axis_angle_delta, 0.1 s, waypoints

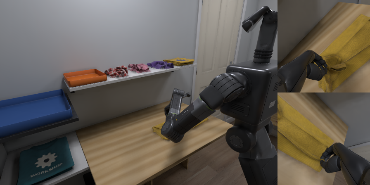R 403 -218 841, -22 -1 -97, 97 5 -22, 0, tips 16 43 122, 21 57 125, 5 55 124, -13 53 122, -27 55 109. L 421 107 898, -23 3 -97, -97 11 23, 0, tips 15 -43 122, 22 -56 125, 4 -54 124, -13 -51 122, -28 -54 109. Base. Camera -326 833 1493, 81 -47 -35, -52 -85 -5

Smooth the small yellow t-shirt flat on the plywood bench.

right position: 1.8 0.1 -1.2; rotation: -0.02 1.00 -0.01 0.9; gripper: 0.1; thumb: 0.1 1.0 -0.4; index: -0.1 -0.7 -0.3; middle: 0.0 -0.2 -0.1; ring: 0.0 0.1 0.0; little: 0.0 0.0 0.0
left position: 3.7 0.1 -2.6; rotation: -0.17 -0.97 -0.14 0.7; thumb: 0.1 -0.9 -0.4; index: -0.1 0.7 -0.3; middle: 0.0 0.0 0.0; ring: 0.0 -0.1 0.0; little: 0.0 -0.1 0.0
base: 0.0 0.0 0.0
